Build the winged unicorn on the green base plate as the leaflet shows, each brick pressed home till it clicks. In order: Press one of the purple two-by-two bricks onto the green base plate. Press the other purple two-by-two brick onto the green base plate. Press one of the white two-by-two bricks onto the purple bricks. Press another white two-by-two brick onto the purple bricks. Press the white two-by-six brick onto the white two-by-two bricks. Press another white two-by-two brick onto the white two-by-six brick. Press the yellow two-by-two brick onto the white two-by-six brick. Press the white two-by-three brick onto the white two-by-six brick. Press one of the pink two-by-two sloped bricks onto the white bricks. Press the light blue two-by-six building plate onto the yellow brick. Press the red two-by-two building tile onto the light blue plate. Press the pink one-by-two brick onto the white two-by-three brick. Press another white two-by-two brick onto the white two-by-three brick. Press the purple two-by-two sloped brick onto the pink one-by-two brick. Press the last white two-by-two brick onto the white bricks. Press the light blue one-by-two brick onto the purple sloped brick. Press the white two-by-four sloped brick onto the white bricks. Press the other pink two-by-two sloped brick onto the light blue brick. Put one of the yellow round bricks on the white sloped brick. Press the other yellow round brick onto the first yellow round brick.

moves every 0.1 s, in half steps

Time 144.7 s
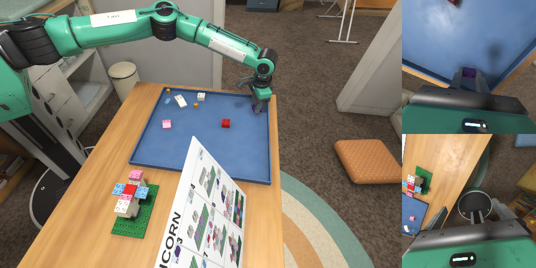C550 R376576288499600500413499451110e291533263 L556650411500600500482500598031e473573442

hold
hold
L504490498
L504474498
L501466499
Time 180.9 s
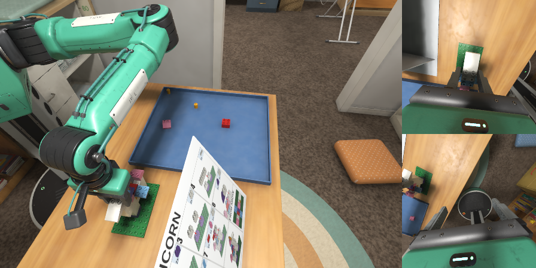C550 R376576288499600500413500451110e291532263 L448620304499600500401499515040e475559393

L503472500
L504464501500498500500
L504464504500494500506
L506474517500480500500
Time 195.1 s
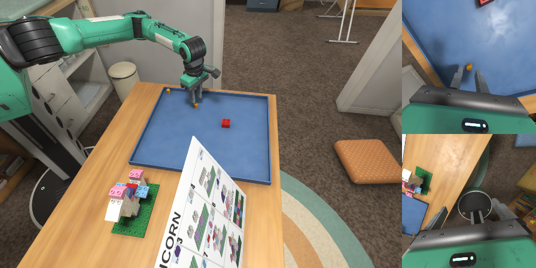C550 R376576288499600500413499451110e291533263 L494640419500600500435500424030e437595489

L504524496
L505542494
L504548496
L503544497e490508505
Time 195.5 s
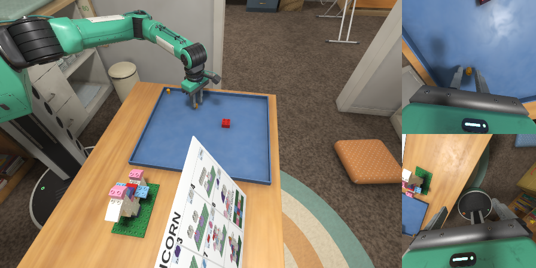C550 R376576288499600500413499451110e291533263 L495646418500600500435500424030e437594489

L503528500e490508505
L503510500e490506505
hold
L501504499500500500470
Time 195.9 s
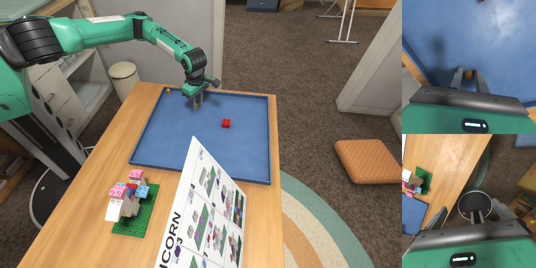C550 R376575288499600500413499451110e291532263 L495649418500600500435500424030e437595489

hold
hold
hold
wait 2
L504490498
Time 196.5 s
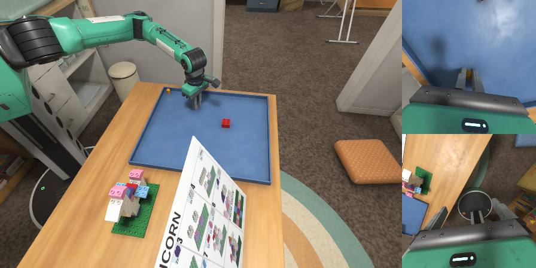C550 R376576288499600500413499451110e291532263 L494649418500600500435500424015e437595489

L504474498
L501464496
L498460490501502501500e499502501
L492458471501508501500e508500494
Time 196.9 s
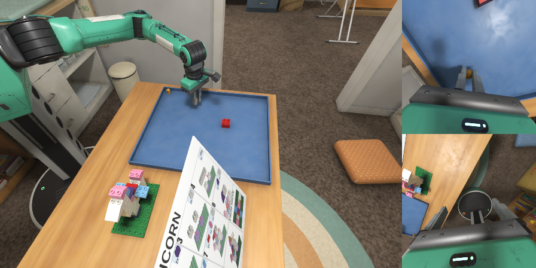C550 R376576288499600500413499451110e291533263 L494641417500600500434500424015e438594489

L483458448500512500500e519494485
L472456422500518500500e534482475
L462458399500524500500e550474461
L458460390499526501500e558468450
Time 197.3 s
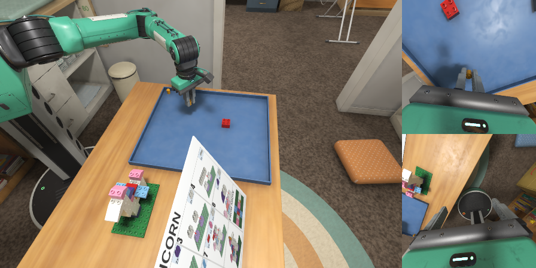C550 R376576288499600500413499451110e291533263 L488631401501600500425501434015e447590482

L456460388500528503500e562460443
L458458387499528501500e563452433
L458460387499528501500e561446426
L456462386499528501500
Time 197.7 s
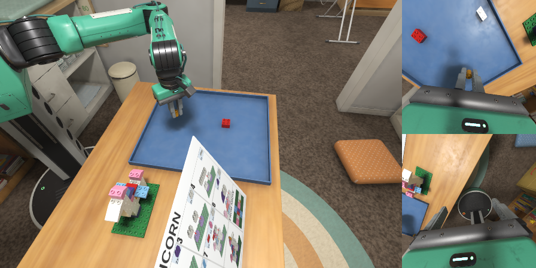C550 R376576288499600500413499451110e291532263 L477621377500600500413500451015e462578466

L456462386499528501500
L456462386500526500500
L458464387500526500500
L458468387499528501500e530434391
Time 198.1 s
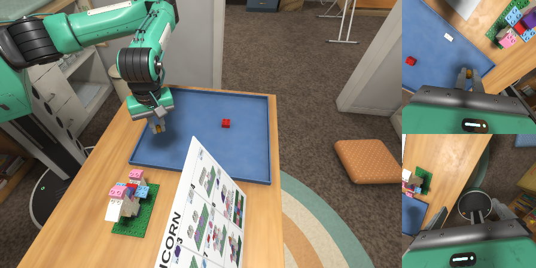C550 R376576288499600500413499451110e291532263 L467612352500600501404501471015e472564443

L458470387497528500500e520434390
L456472388497528500500e511440385
L455478387499528501500e503444380
L458488387500528500500
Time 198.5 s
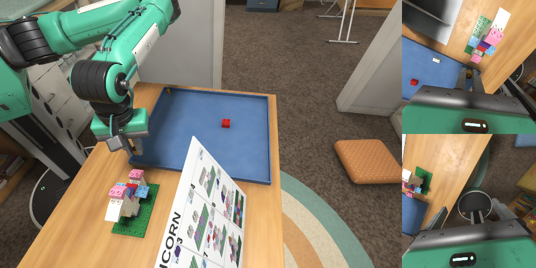C550 R376576288499600500413499451110e291532263 L456605327500600500400500492015e475551418

L459496388500526500500
L461502398499524501500
L467508415497522500500
L479518440497514500500e485488437
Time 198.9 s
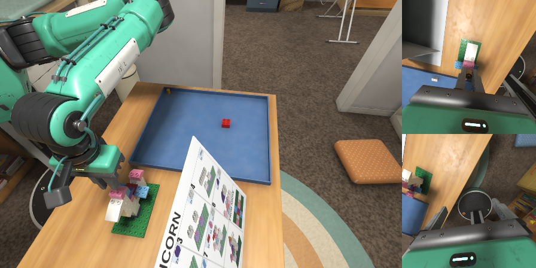C550 R376576288499600500413499451110e291532263 L447605305500600501401500511015e473547394

L490522464500508500500
L498516485500504500500
hold
hold
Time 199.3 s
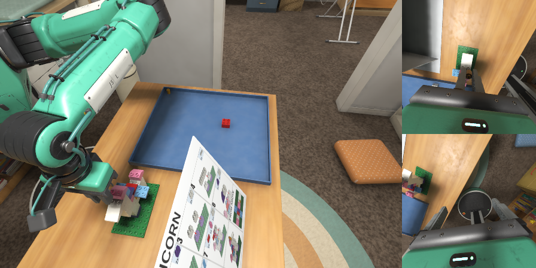C550 R376576288499600500413499451110e291532263 L445608300500600500401500515015e472547389

hold
L503512500497500500500
L504522501496500502500
L506530505496500502500
